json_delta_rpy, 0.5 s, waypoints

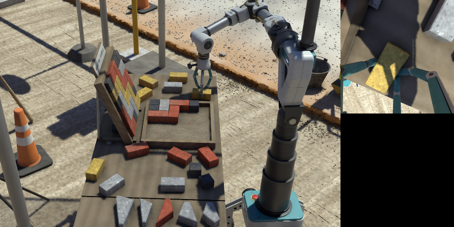R 364 -409 878, 0 0 -100, -15 -99 0, 31, tips 0 -55 199, 4 2 198, -5 2 198. Base. Camera 646 1798 2288, -4 -82 -58, -100 5 0

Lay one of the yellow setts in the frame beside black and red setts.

{"arm": {"position": {"x": 1.0, "y": 3.5, "z": 43.8}, "grip": 0.17, "thumb": {"thumb_x": 0.0, "thumb_y": 21.8, "thumb_z": -1.6}, "index": {"index_x": -10.8, "index_y": -15.6, "index_z": -7.5}, "middle": {"middle_x": 11.1, "middle_y": -16.5, "middle_z": -7.7}}}
